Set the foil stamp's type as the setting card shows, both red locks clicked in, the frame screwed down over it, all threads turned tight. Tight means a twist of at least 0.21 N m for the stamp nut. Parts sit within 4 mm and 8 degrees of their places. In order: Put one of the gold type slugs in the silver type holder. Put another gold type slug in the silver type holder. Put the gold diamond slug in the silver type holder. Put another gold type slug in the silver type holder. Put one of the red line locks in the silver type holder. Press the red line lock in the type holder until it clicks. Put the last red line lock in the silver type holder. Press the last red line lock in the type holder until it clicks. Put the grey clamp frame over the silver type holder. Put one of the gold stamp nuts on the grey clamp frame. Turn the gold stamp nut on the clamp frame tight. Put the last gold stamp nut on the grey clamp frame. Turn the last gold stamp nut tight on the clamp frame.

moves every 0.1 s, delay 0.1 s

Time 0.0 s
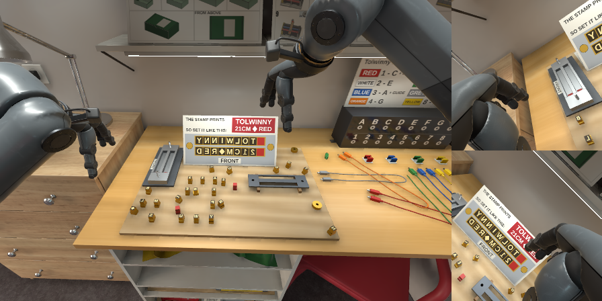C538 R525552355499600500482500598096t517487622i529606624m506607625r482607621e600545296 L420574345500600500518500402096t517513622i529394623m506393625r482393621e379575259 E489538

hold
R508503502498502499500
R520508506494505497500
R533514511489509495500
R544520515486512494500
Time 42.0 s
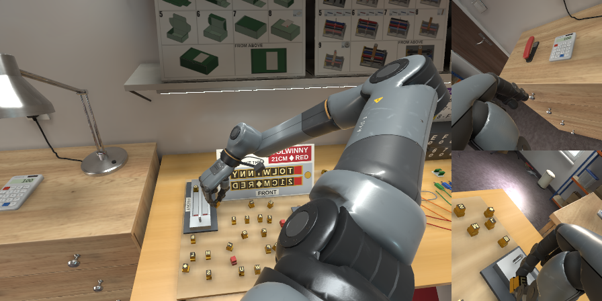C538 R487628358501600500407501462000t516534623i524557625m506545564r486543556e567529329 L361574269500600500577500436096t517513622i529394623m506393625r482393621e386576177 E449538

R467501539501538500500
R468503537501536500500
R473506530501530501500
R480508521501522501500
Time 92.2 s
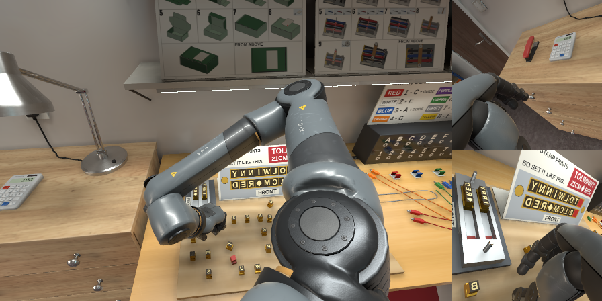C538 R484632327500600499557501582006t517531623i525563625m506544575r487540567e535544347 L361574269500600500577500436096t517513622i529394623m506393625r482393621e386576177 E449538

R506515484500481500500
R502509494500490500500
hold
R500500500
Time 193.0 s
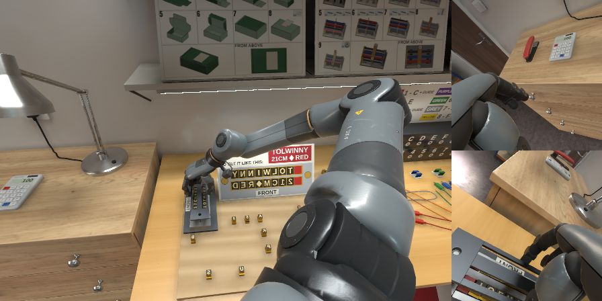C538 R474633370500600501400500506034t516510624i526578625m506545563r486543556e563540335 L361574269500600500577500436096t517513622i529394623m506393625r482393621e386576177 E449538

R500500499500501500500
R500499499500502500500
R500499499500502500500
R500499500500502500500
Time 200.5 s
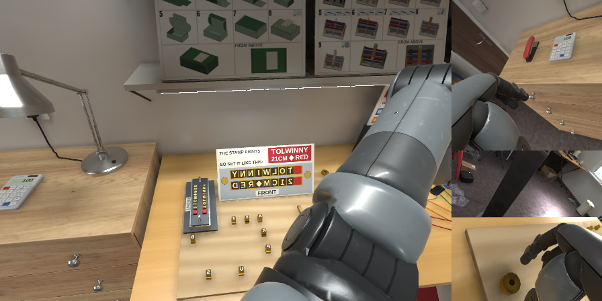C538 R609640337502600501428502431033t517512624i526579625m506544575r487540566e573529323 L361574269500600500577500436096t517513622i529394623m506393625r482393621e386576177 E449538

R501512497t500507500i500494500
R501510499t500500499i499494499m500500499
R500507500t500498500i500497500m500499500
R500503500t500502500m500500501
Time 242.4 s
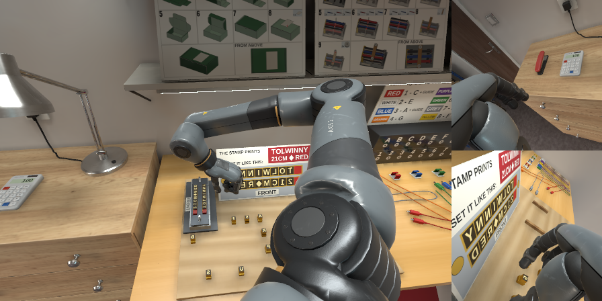C538 R499621358499600500600501496023t517519624i526574625m506544575r487540566e552541341 L362544269500600500577500436096t517513622i529394623m506393625r482393621e381550179 E449538

R531494480499507499500 L500499500
R523496486499507500500
R512498493
hold
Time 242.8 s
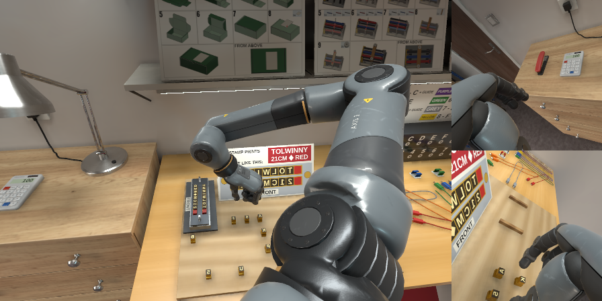C538 R512619349499600500599501484023t517519624i526574625m506544575r487540566e562533334 L362544269500600500577500436096t517513622i529394623m506393625r482393621e381550180 E449538

hold
hold
B500500500
B496500494
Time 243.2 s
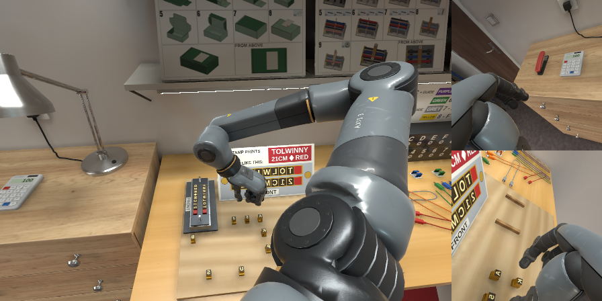C538 R513619348499600499599501483023t517519624i526574625m506544575r487540566e563532333 L362544269500600500577500436096t517513622i529394623m506393625r482393621e381550179 E449538

B489500482
R502500499 B482501464
L504498498 B475501445
R505500499 L506498500 B469502432
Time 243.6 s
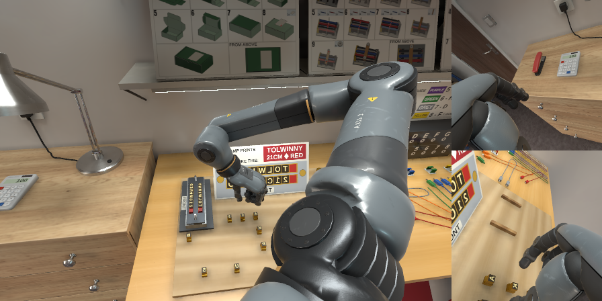C538 R514619348500600499599500483023t517519624i526574625m506544575r487540566e564532333 L362544269501600500577500436096t517513622i529394623m506393625r482393621e382550179 E449538

R504500499 L505498501 B464503421
R503499499500501500500 L502499501 B461505413
B458505412
B457505415
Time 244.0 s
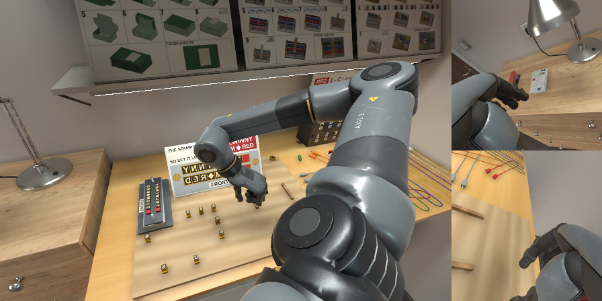C538 R514619348499600499599500483023t517519624i526574625m506544575r487540566e563532333 L362544270500600500577500436096t517513622i529394623m506393625r482393621e381550179 E449538

B458505419
B460505422
L499500499 B463505431
B467505442
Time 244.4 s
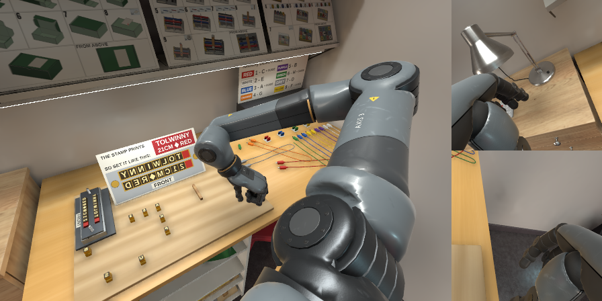C538 R514619348499600499598501483023t517519624i526574625m506544575r487540566e562532333 L362544270500600500577500436096t517513622i529394623m506393625r482393621e380550180 E449538

R498500500 L498501499 B473504455
R497500500 B480503469
L496501499 B488503484
R495500501 L495502499
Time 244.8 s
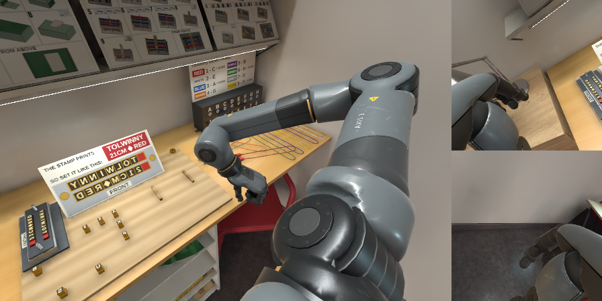C538 R513619348499600499598501483023t517519624i526574625m506544575r487540566e561532333 L362543270500600500577500436096t517513622i529394623m506393625r482393621e380550180 E449538

R496500501500499500500
hold
L500500500
hold
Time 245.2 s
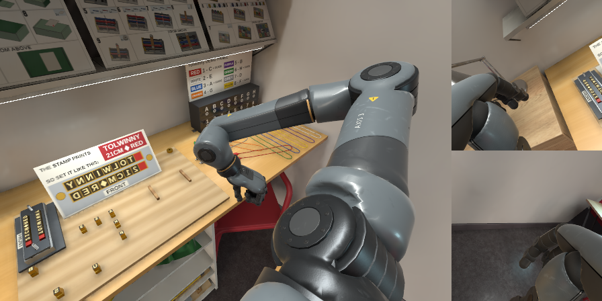C538 R514619348499600499599501483023t517519624i526574625m506544575r487540566e563532333 L362544269500600500577500436096t517513622i529394623m506393625r482393621e382550179 E449538

hold
hold
hold
hold
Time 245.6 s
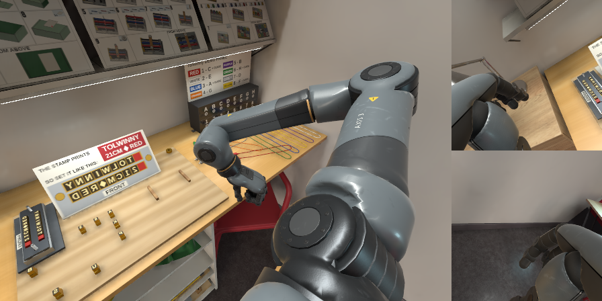C538 R513619348499600499599501483023t517519624i526574625m506544575r487540566e562532333 L362544269500600500577500436096t517513622i529394623m506393625r482393621e381550179 E449538

hold
R510504490499503501500 B500500500
R519509480498506501500
R527513472498508501500
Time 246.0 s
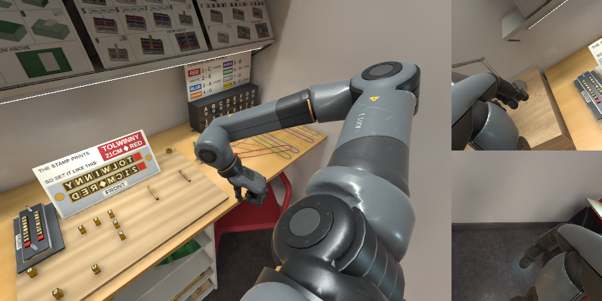C538 R515620347498600499598501482023t517519624i526574625m506544575r487540566e564531332 L362544269500600500577500436096t517513622i529394623m506393625r482393621e381550179 E449538

R532515467497510502500
R534518465497511502500
R532520465496510502500
R531523467495509502500
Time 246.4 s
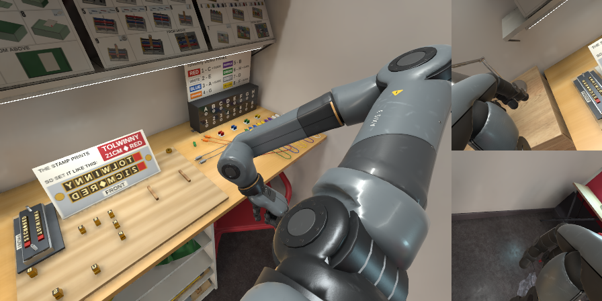C538 R528626333496600496595503468023t517519624i526574625m506544575r487540566e569524325 L362544269500600500577500436096t517513622i529394623m506393625r482393621e381550179 E449538

R530525468495509503500
R528528470495509503500
R526531471494508503500
R525535471493507503500
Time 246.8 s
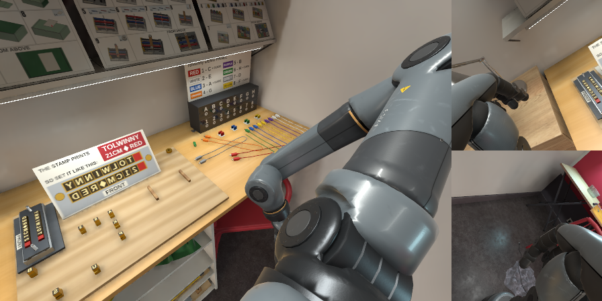C538 R541638319491599491589504455023t517519624i526574625m506544575r487540566e571520320 L362544269500600500577500436096t517513622i529394623m506393625r482393621e381550179 E449538

R523537472494506503500
R521538473494505504500
R520539473493505504500
R518540472493504504500
